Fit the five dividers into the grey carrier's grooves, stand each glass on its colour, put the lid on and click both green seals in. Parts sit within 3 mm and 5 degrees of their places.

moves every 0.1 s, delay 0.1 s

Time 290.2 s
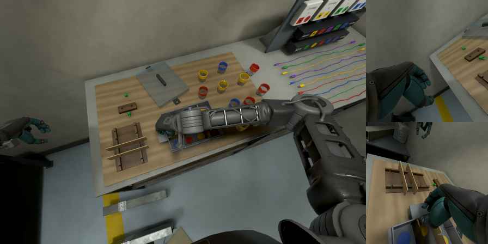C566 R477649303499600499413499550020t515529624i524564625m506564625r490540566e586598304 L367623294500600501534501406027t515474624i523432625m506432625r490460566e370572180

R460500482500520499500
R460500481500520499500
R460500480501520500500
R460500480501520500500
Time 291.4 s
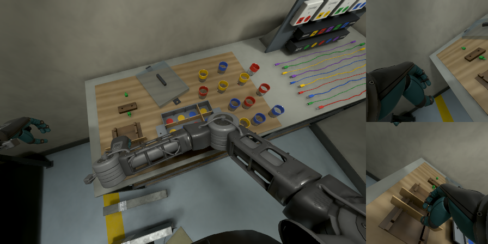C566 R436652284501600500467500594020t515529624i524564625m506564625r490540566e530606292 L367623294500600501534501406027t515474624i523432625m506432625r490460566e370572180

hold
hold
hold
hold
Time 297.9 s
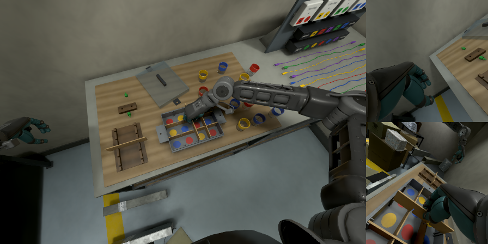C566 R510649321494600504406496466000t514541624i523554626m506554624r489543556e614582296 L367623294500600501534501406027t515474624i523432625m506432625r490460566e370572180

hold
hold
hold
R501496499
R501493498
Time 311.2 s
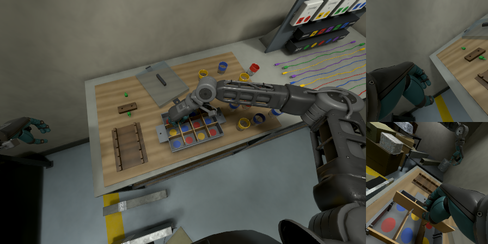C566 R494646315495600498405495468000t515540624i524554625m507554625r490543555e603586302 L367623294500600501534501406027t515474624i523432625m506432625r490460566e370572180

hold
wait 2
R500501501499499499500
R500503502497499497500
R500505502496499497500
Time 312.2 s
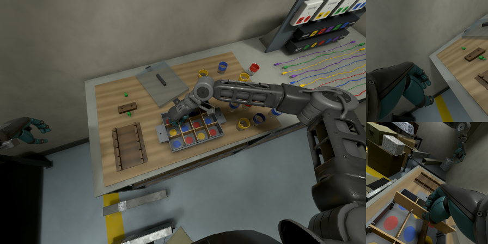C566 R494648316499600494405497468000t515540624i523554625m507553625r490543555e600586304 L367623294500600501534501406027t515474624i523432625m506432625r490460566e370572180

R500506500
R500504500501500500500
R500503501502500501500
R500504500503500501500
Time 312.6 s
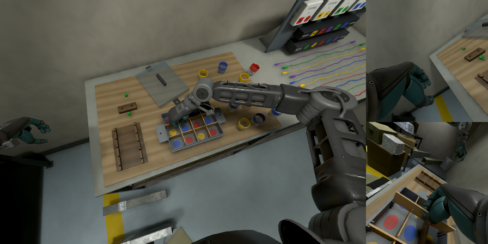C566 R494650316499600495405497467000t515540624i523554625m507553625r490543555e600587303 L367623294500600501534501406027t515474624i523432625m506432625r490460566e370572180

R501506499503500501500
R501506499503500501500
R501506499
R500506499
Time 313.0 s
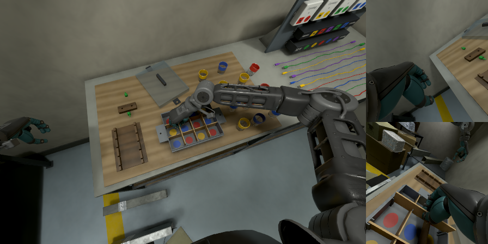C566 R494653316497600499406497467000t515540624i523554625m507553625r490543555e601587303 L367623294500600501534501406027t515474624i523432625m506432625r490460566e370572180

R500507500
R500507500
R500506500
R500506500
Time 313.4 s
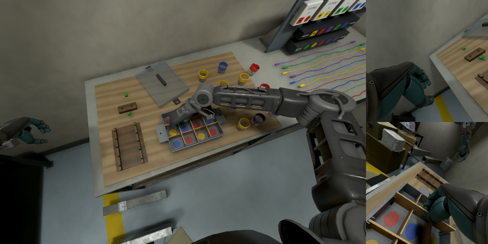C566 R494655316497600499406497467000t515540624i523554625m507553625r490543555e601589302 L367623294500600501534501406027t515474624i523432625m506432625r490460566e370572180

R501506500
R501506500
R501506500
R500507500
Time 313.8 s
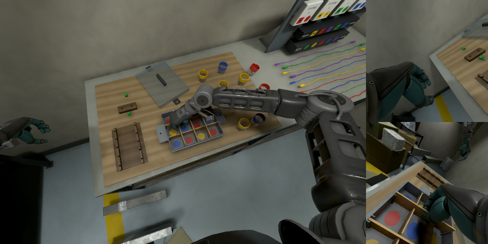C566 R494657316497600499406497467000t515540624i523554625m507553625r490543555e601589302 L367623294500600501534501406027t515474624i523432625m506432625r490460566e370572180

R501507500
R501507500
R501506500
R500506500
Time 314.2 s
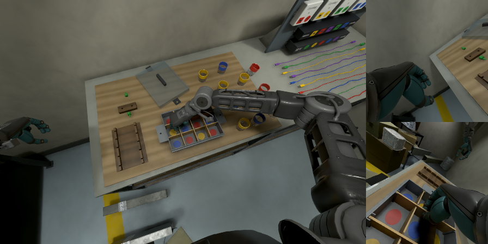C566 R494660316497600499406497467000t515540624i523554625m507553625r490543555e600591302 L367623294500600501534501406027t515474624i523432625m506432625r490460566e370572180

R500504500
R501504500
R501500500
hold
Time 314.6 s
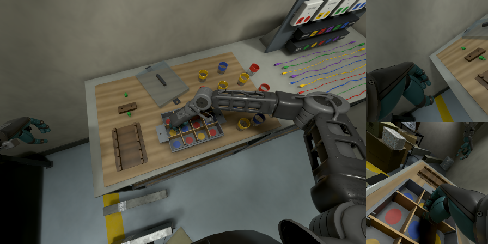C566 R494660316497600499406497467000t515540624i523554625m507553625r490543555e600591302 L367623294500600501534501406027t515474624i523432625m506432625r490460566e370572180

Rt500512496i499494498
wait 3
R501500500t500506498i500497499m499496498
Rt500500499i499500500m500499500
Rt500498500i500502500m500502500
R501500500t500496500i500504500m500504500
Rt500494501i500506500m500507500r500499503
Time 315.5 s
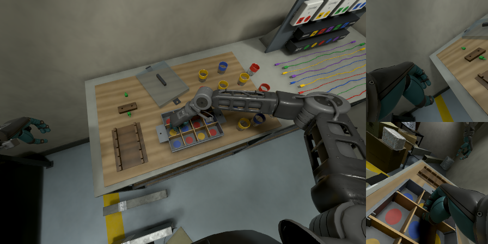C566 R495660316497600499406497467001t514539624i523555626m507555625r490543555e600591302 L367623294500600501534501406027t515474624i523432625m506432625r490460566e370572180

Ri500506500m500506500r500498506
Ri500503500m500503500r500497506
R500495500r500499506
R500488500r500500505
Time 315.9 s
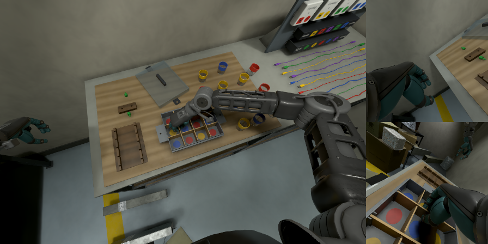C566 R495660316497600499406497467013t514533625i523561625m507562625r490540562e601591302 L367623294500600501534501406027t515474624i523432625m506432625r490460566e370572180

R501479501
R500471501
R500470500
R499475500
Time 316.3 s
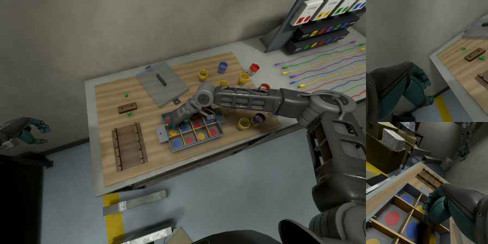C566 R495651316497600499406497467013t514533625i523561625m507561625r490541566e602587302 L367623294500600501534501406027t515474624i523432625m506432625r490460566e370572180

R500484500
hold
hold
hold
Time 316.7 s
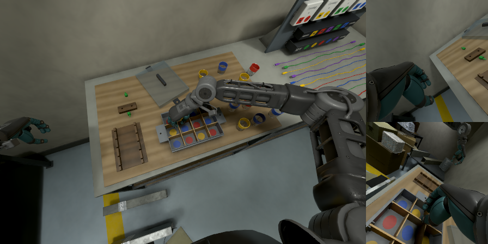C566 R495646316497600499406497467013t514533625i523561625m507561625r490541566e603586302 L367623294500600501534501406027t515474624i523432625m506432625r490460566e370572180

B500499500
B500491500
B500477500
B500460500
B500447499
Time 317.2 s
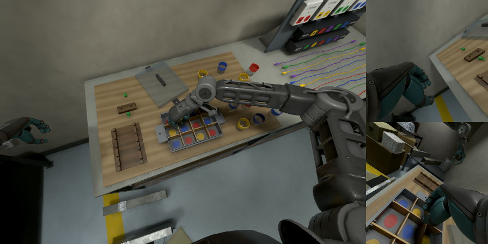C566 R494646315497600499406497467013t514533625i523561625m507561625r490541566e603586303 L367622294500600501534501406027t515474624i523432625m506432625r490460566e371572180

B500440499
B500440499
B500446500
B500457500
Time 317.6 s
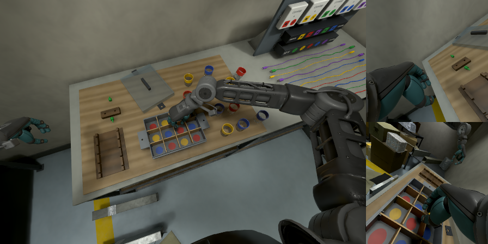C566 R495646316498600499406497467013t514533625i523561625m507561625r490541566e605586303 L367623294500600501534501406027t515474624i523432625m506432625r490460566e373572181

B500472500
hold
hold
hold
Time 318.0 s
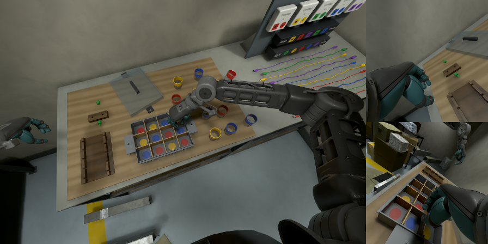C566 R495646316498600499406497467013t514533625i523561625m507561625r490541566e602586302 L367623294500600501534501406027t515474624i523432625m506432625r490460566e370572180

hold
hold
hold
hold
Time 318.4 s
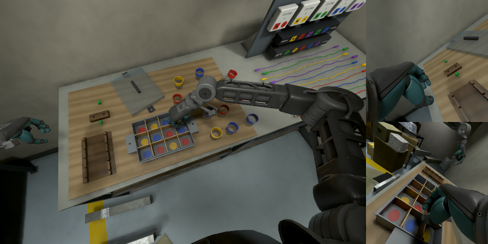C566 R495646316498600499406497467013t514533625i523561625m507561625r490541566e602586302 L367623294500600501534501406027t515474624i523432625m506432625r490460566e370572180

hold
hold
R500500508500504500500t501492500i500508500m500508500
R499500516500509500500t501480500i500520500m500519500
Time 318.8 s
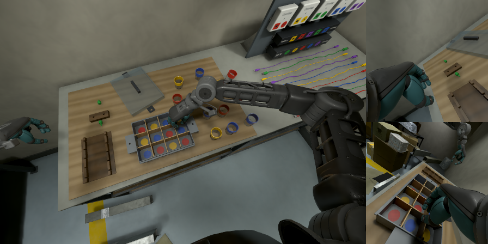C566 R495646316497600499405497467014t515533625i523562625m507562625r490541566e603586302 L367623294500600501534501406027t515474624i523432625m506432625r490460566e370572180

R498500526500514499500t500478500i500522500m500522500
R498500532500518499500
R497499536500520500500
R498500537500520500500
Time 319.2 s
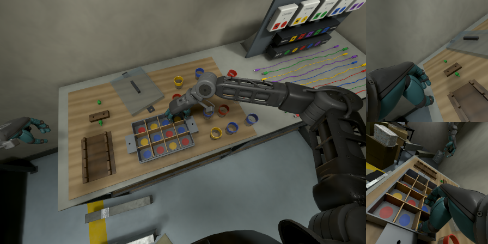C566 R494646325498600499401498484057t515512625i523583626m507584625r490541566e602585303 L367623294500600501534501406027t515474624i523432625m506432625r490460566e370572180

R497500536500519499500
R497500536500519499500e492494505
R497499536501520499500
R498499536501520499500
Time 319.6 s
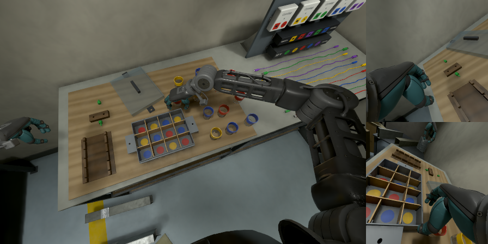C566 R493646339499600499401499511061t515509625i523585625m507585625r490541566e599585304 L367623294500600501534501406027t515474624i523432625m506432625r490460566e370572180

R498500534500520500500
R498501532500518500500
R498505524501513500500
R499508515501508499500
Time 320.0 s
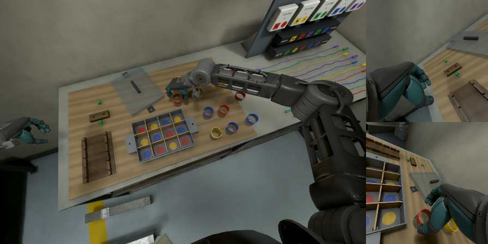C566 R492646353500600499407500537061t515509625i523585625m507585625r490541566e595584306 L367623294500600501534501406027t515474624i523432625m506432625r490460566e370572180

R500508506
hold
hold
hold
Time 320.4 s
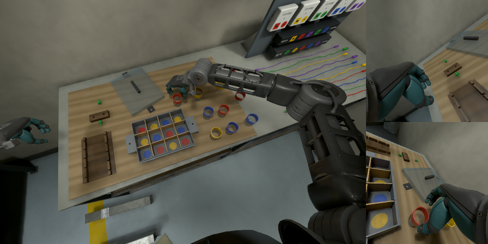C566 R492648357500600500410500544061t515509625i523585625m507585625r490541566e592584307 L367623294500600501534501406027t515474624i523432625m506432625r490460566e370572180

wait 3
R499508501t500504500i500499500m500498500
R499516501t501509500i500496500m500496500r500500498
R499521501t500505500i500495500m500495500r500500501
R499518500t500504500i500495500m500495500r500500501
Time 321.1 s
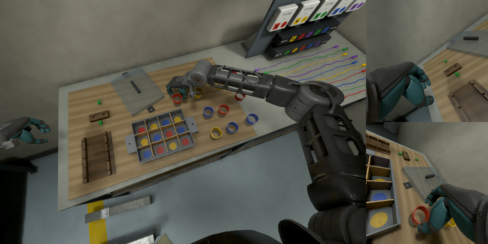C566 R492651357501600500410500544055t515513625i523584625m507583625r490541565e592586307 L367623294500600501534501406027t515474624i523432625m506432625r490460566e370572180

R499511500t500503500i500495500m500495500
Ri500495500m500495500
Rt500499500i500495500m499500500
Rt500504500i500499500m500499500
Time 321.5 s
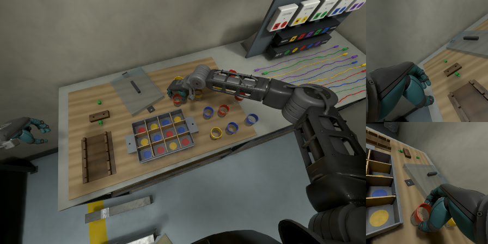C566 R491656357500600500410500544047t515516625i523577626m507578625r490541566e591588307 L367623294500600501534501406027t515474624i523432625m506432625r490460566e370572180

Rt501510498i500498499m500497499r500500498
Rt501516497i500495499m500493498r500500497
Ri499493499r500500497
R500500500i499491499m500492498r500500497
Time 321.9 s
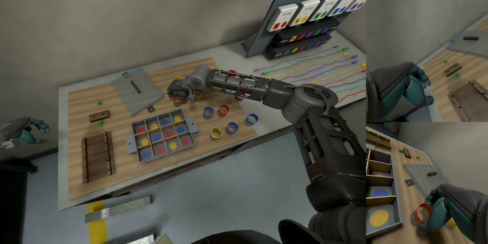C566 R491656357500600500410500544045t515518624i524578625m506578625r490541564e591588307 L367623294500600501534501406027t515474624i523432625m506432625r490460566e370572180

Rr500500497
R500494500t501514498r500500497
R500483500m500493499r500500497e503490502
R500467500e505483503
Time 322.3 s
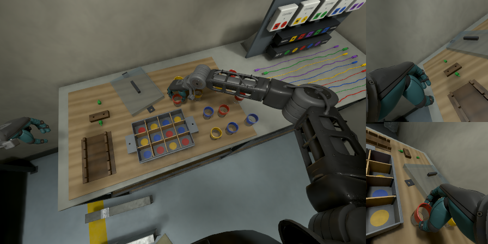C566 R491655357500600500410500544044t515518624i524577625m506577625r490541560e591588307 L367623294500600501534501406027t515474624i523432625m506432625r490460566e370572180

R499454500i499493499r500501497
R492453493
R480462482
R468477471r500501499
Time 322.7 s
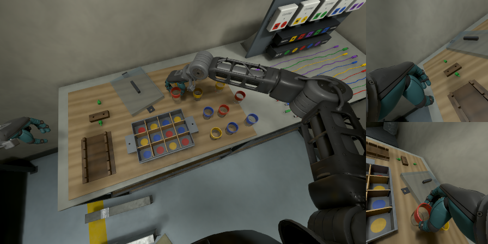C566 R488637354500600500410500544044t515518624i523577625m506577625r490542557e592580308 L367623294500600501534501406027t515474624i523432625m506432625r490460566e370572180

R460489466
R458498463e473499507
R458500462e472500506
R459500463e471500505
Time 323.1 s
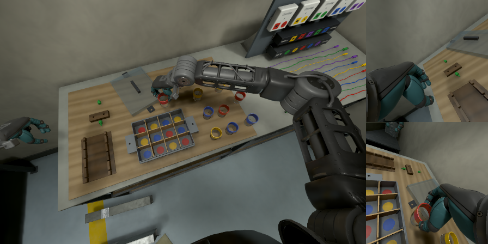C566 R474634342500600500410500544044t515518624i523577625m506577625r490542556e585579310 L367623294500600501534501406027t515474624i523432625m506432625r490460566e370572180

R458500463e467502504
R458500463e465502503
R458500463e464504501
R461501465e465505499
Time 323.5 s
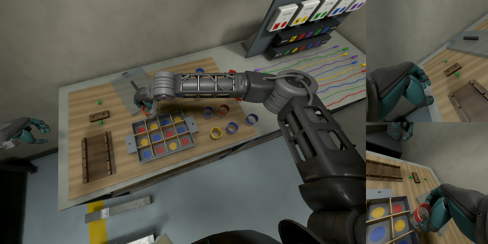C566 R458634327500600500410500544044t515518624i523577625m506577625r490542556e572580312 L367623294500600501534501406027t515474624i523432625m506432625r490460566e370572180

R467504470e468505498
R476510478e477507497
R487516488e487509497
R495515495500500501500e495507498
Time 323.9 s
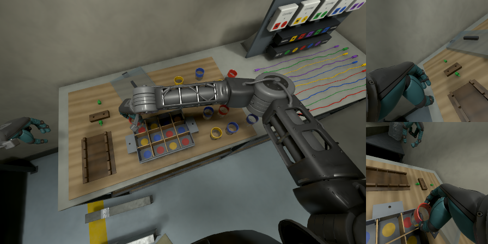C566 R446637316501600500410500544044t515518624i523577625m506577625r490542556e559582311 L367623294500600501534501406027t515474624i523432625m506432625r490460566e370572180

R499510499
hold
hold
hold
hold
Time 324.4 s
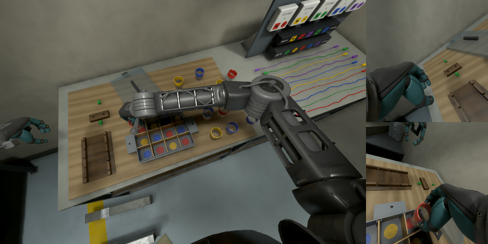C566 R445640316500600500410500544044t515518624i523577625m506577625r490542556e558584310 L367623294500600501534501406027t515474624i523432625m506432625r490460566e370572180

R500510501
R500521501501500500500
R500529500
R500529500
R500524501
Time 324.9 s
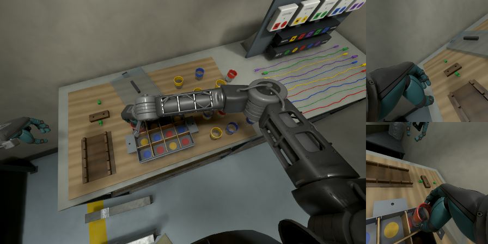C566 R445647316500600501410499544044t515518624i523577625m506577625r490542556e558587309 L367623294500600501534501406027t515474624i523432625m506432625r490460566e370572180

R500518500t501511499i500494500m500495499
R500508500t500504500i500498500m500498500
R500504500t500499500i500501500m500501500
Rt500497500i500503500m500503500
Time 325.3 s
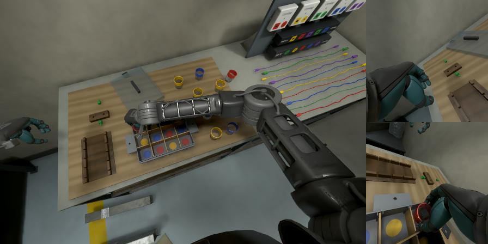C566 R445655316500600501410499544046t515517625i524577626m506577626r490542556e557591308 L367623294500600501534501406027t515474624i523432625m506432625r490460566e370572180

Rt500495500i500505500m500505500
Rt500494500i500505500m500505500r500499504
Rt500496500i500503500m500503500r500498506
Rt500499500r500498506
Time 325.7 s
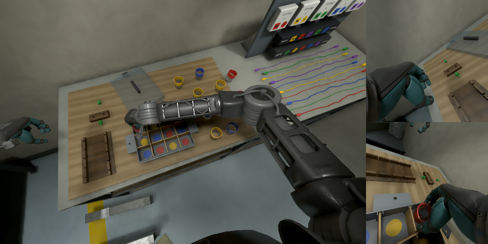C566 R445655316500600501410499544055t515512625i524582626m506582625r490542557e557592308 L367623294500600501534501406027t515474624i523432625m506432625r490460566e370572180

R501494500t500498500i500502500m500502500r500499505
R501483500r500500504e502488504
R510476503
R527478508
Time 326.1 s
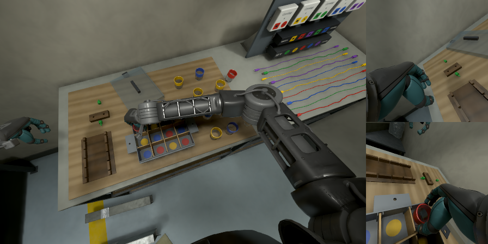C566 R445652316500600501410499544060t515509625i524584626m506584625r490540565e558590309 L367623294500600501534501406027t515474624i523432625m506432625r490460566e370572180

R543486511
R552494512
R554499513e551492498
R554501513
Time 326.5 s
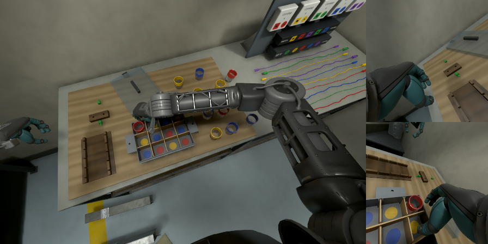C566 R460645320499600501410499544061t515509625i524585626m506585625r490540566e572586310 L367623294500600501534501406027t515474624i523432625m506432625r490460566e370572180

R554500514
R554500513
R554500513
R554500514499500499500
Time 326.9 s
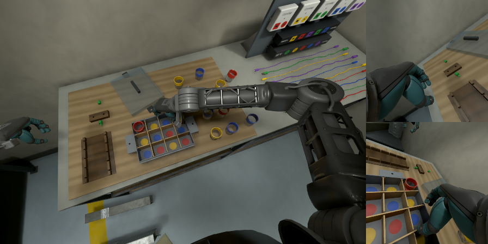C566 R481645325499600501410499544061t515509625i524585626m506585625r490540566e593583307 L367622294500600501534501406027t515474624i523432625m506432625r490460566e370572180

R554501514e543487481
R554500514
R554500513
R555501513
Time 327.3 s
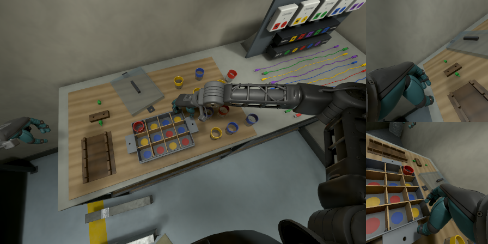C566 R505646331500600501410500544061t515509625i524585626m506585625r490540566e615578297 L367623294500600501534501406027t515474624i523432625m506432625r490460566e370572180

R553501513
R552500513
R544502511
R531507508
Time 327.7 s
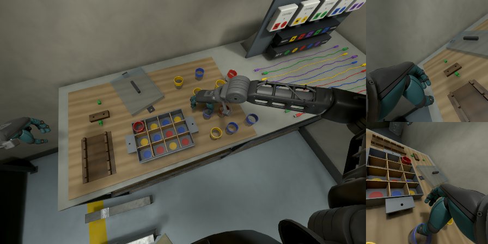C566 R526646336500600500410500544061t515509625i524585626m506585625r490540566e627575286 L367623294500600501534501406027t515474624i523432625m506432625r490460566e370572180

R516509505
R506506502
hold
hold
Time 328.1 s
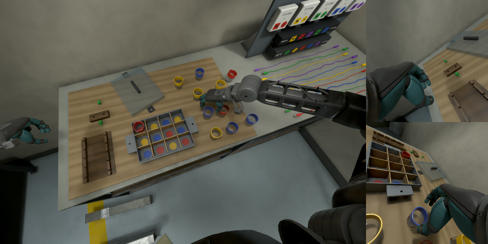C566 R533648338500600500410500544061t515509625i524585626m506585625r490540566e629575284 L367623294500600501534501406027t515474624i523432625m506432625r490460566e370572180

hold
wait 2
R499508500
R498516499t501504500i500498500m500497500
R498520498t500504500i500496500m500495500
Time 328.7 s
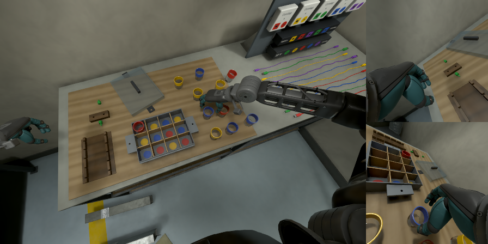C566 R532651338500600500410500544060t515509625i524584626m506584625r490540566e628576285 L367623294500600501534501406027t515474624i523432625m506432625r490460566e370572180

R499517499t500504500i500495500m500495500
R500511500t500504500i500495500m500495500
Ri500495500m500495500
R500501500t500504500i500495500m500495500
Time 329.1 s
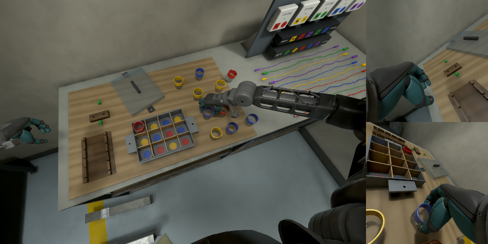C566 R532656337500600500410500544050t515514625i524579626m506578626r490540566e627578286 L367623294500600501534501406027t515474624i523432625m506432625r490460566e370572180

Rt500499500i500495500m500498500
Rt500502500i500499500
Rt500509499i499497500m500497499r500500499
Rt501515498i499495499m500494498r500500497
Rt501515498i499494499m500493498
Rt501516497i499492498m500491498r500500497
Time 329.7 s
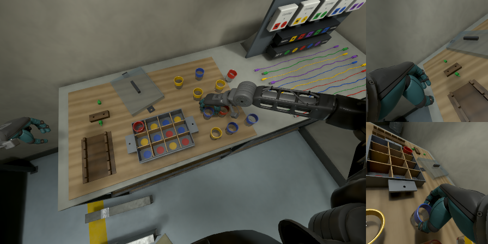C566 R532656337500600500410500544045t515516625i524576626m506576625r490540564e627578286 L367623294500600501534501406027t515474624i523432625m506432625r490460566e370572180

R500493500r500500497
R500480500e503492498
R499464500r500500497e504488497
R497451499e505486496
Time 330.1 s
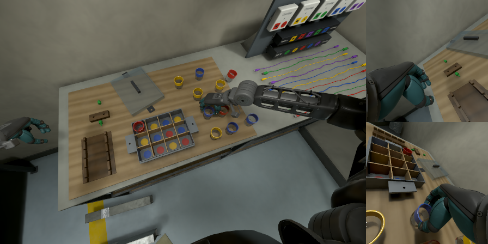C566 R532653337500600500410500544044t515516624i524575625m507575625r490540561e628576285 L367623294500600501534501406027t515474624i523432625m506432625r490460566e370572180

R487452492r500501497e503488499
R472464481
R458481472
R451492467r500501499
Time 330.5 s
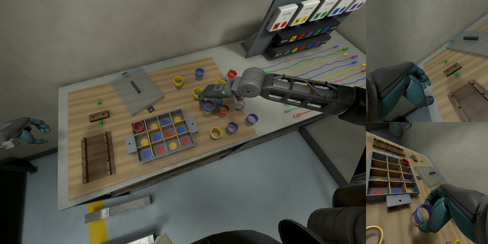C566 R525635332500600500410500544044t515516624i524575625m507575625r490541557e627572287 L367623294500600501534501406027t515474624i523432625m506432625r490460566e370572180

R450499466
R451501466
R451500466e464506527
R450499466e460506527
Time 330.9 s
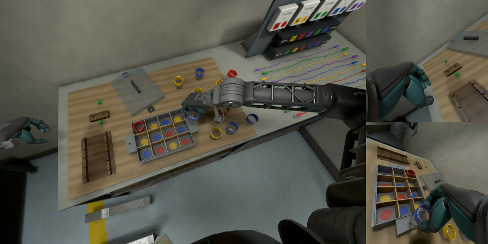C566 R506634319500600500410500544044t515516624i524575625m507575625r490542556e614575298 L367622294500600501534501406027t515474624i523432625m506432625r490460566e370572180

R450499466e455507526
R451501466e452511523
R451500466e449509521
R451500467499500501500
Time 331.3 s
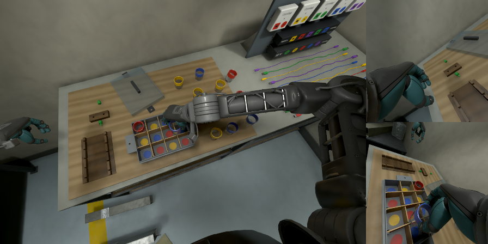C566 R488634307500600501410500544044t515516624i524575625m507575625r490542556e601578305 L367623294500600501534501406027t515474624i523432625m506432625r490460566e370572180

R451500467
R451500466
R453500468e443506506
R459503472
